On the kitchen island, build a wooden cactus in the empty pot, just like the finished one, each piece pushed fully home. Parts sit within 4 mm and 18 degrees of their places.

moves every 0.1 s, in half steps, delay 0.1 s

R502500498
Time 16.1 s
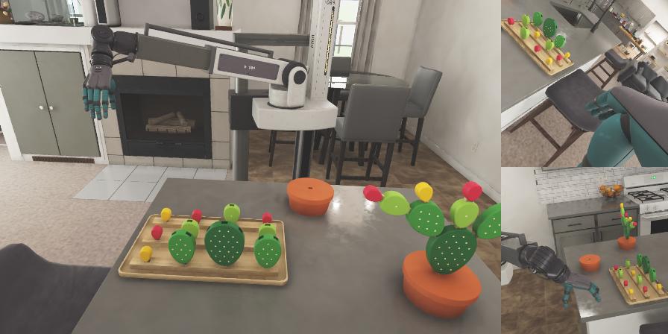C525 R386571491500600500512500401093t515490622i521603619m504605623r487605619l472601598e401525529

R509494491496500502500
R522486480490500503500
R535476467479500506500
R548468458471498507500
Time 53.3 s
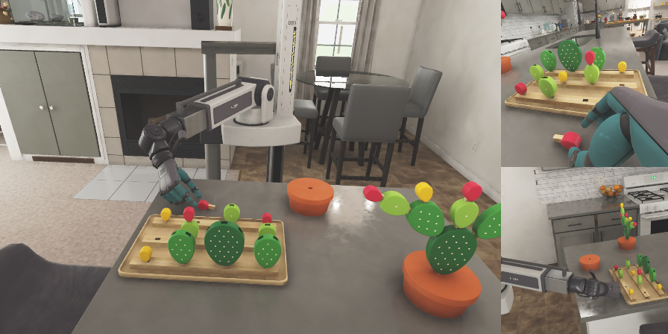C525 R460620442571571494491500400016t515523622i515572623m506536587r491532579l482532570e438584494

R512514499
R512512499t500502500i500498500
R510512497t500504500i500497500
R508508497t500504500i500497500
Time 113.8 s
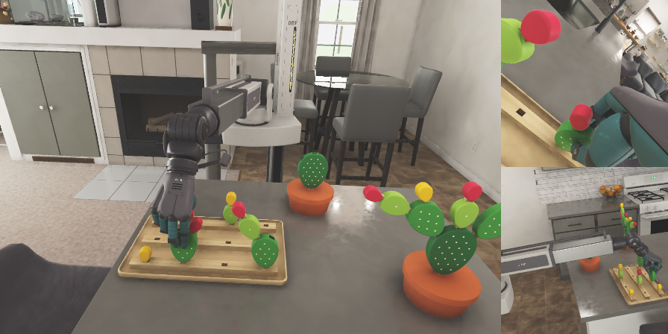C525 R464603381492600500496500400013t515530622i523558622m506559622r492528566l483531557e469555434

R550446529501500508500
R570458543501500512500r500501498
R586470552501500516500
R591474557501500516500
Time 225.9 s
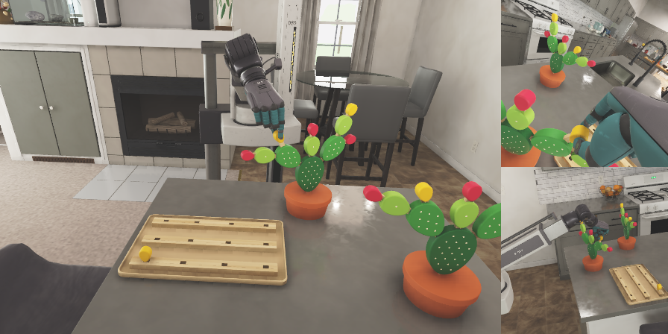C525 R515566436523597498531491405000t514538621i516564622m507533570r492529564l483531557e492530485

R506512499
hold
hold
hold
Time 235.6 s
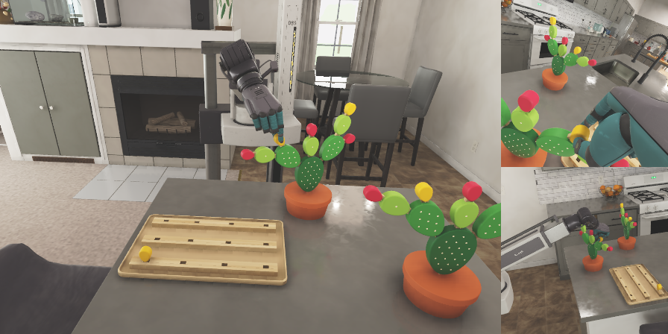C525 R515569436530595501530491405000t515538621i515564622m507533570r492529564l483531557e490533484

hold
hold
hold
hold
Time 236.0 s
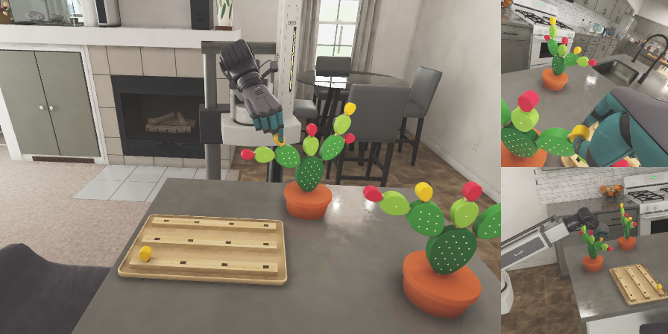C525 R515569436530595501530491405000t515538621i516564622m507533570r492529564l483531557e490533484

hold
hold
Rt504524489i505471490
R504510498t502510497i502489498r500500499l500500501
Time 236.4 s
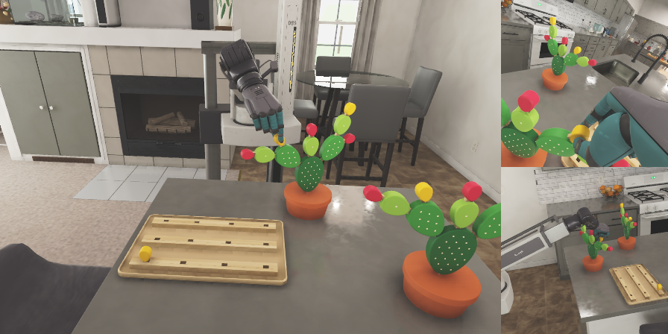C525 R515569436530595501530491405000t515538621i516564622m507533570r492529564l483531557e490533484

R504508498t500499500i500501500r500500501l501500500
R502506498r500500499l501500500
R498498498t500500499r500500499l501500500
R494490499i499501500r500500499l499500500
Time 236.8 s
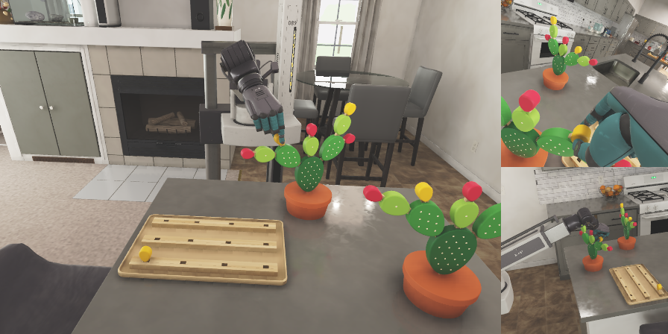C525 R516569436530595501531491405000t514535621i516566623m507533570r493529565l484531556e490533484

R492480499t500499499i499502500l499500500
R490468497t501493500i500506500m500500503r500500503l500500502
R486450497t501489501i500509500m500501510r499501506l500500508
R484432497i500506500m500501507l500500506
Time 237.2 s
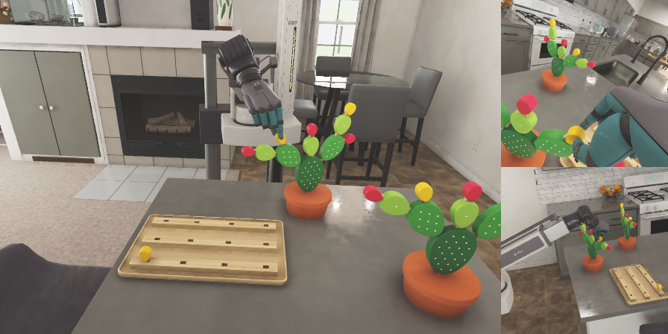C525 R513562436530595501531491405009t515529621i515572623m507533574r492529568l483531559e488527484

R490418499i500501500m500500507r499502509l500501508
R494410497i500498500m499501506l500501505
R498414498l499501504
R498426498r500501502l500501502
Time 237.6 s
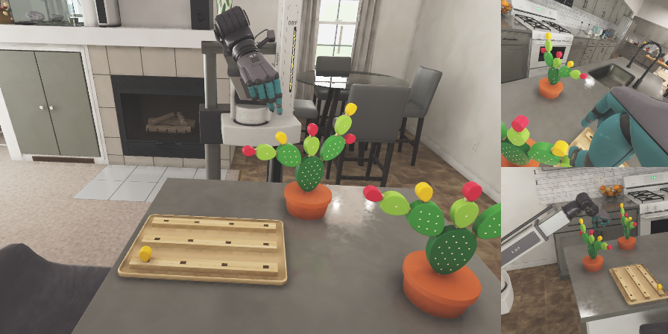C525 R512545436530595501531491405014t515524622i515573623m506534582r492531576l482532566e487511482

R500442498m500501503r500501502l500501504
R500458498m500501503
R500478498m500501502l500500502
Rm500501501l500500501
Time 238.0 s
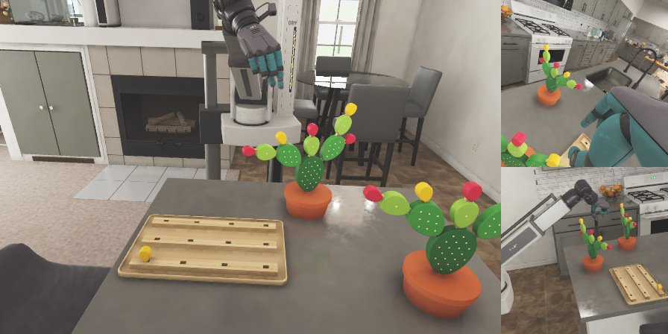C525 R512533436530595501531491405015t515524622i515572623m506535586r492532578l482532570e487502482

Rm500501501
hold
hold
hold
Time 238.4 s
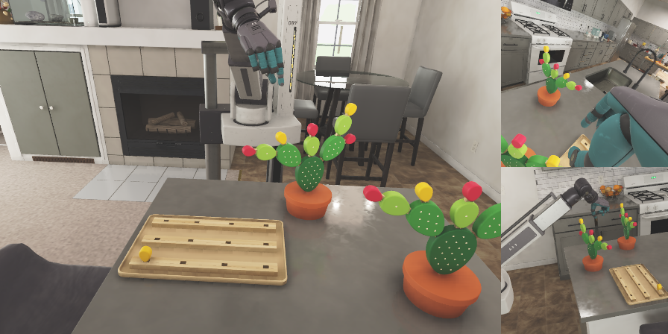C525 R512533436530595501531491405015t515524622i515572623m506536587r492532578l482532570e487502482

R498500498
hold
hold
hold
